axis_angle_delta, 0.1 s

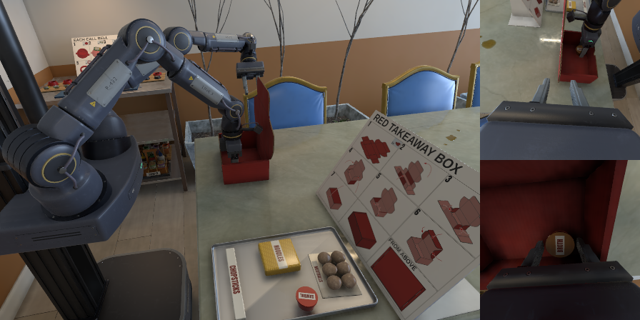R 492 61 29, 0 1 -100, -2 -100 -1, 66. L 610 322 212, -3 -72 -69, -100 2 2, 40. Base. Camera 421 -770 571, 9 85 -52, 99 -14 -5

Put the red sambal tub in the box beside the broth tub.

right position: 0.0 0.0 0.0
left position: 0.0 0.0 0.0; rotation: 1.00 0.03 0.02 0.1
base: 0.0 0.0 0.0
